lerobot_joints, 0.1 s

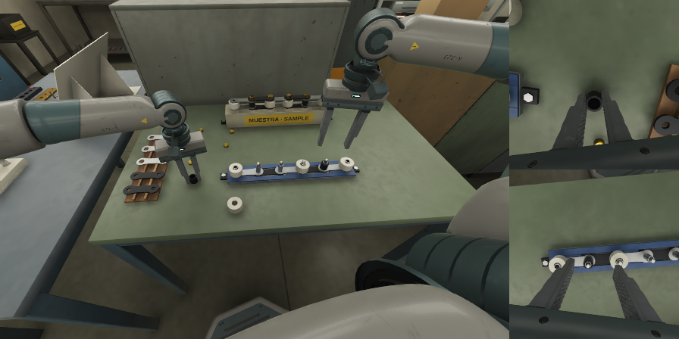R joints 122 72 -110 126 -76 93 -97, 444 -391 166, 0 0 -100, 50 87 0, 63. L joints 93 17 -102 96 -88 79 -101, 587 16 18, -1 0 -100, 0 100 0, 24. Torso joints 672. Camera 128 -30 534, 61 -23 -75, -36 -93 0
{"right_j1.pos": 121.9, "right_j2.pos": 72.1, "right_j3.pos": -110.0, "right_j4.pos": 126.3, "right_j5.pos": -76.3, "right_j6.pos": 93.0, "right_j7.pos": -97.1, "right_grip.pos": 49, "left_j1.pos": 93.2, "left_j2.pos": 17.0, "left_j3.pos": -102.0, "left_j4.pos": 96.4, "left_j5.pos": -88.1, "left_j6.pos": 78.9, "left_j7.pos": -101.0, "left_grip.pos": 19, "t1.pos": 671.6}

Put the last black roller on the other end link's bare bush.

{"right_j1.pos": 121.9, "right_j2.pos": 72.0, "right_j3.pos": -110.0, "right_j4.pos": 126.2, "right_j5.pos": -76.2, "right_j6.pos": 93.1, "right_j7.pos": -97.2, "right_grip.pos": 49, "left_j1.pos": 93.6, "left_j2.pos": 17.1, "left_j3.pos": -101.7, "left_j4.pos": 96.5, "left_j5.pos": -87.7, "left_j6.pos": 79.2, "left_j7.pos": -101.0, "left_grip.pos": 11, "t1.pos": 671.6}
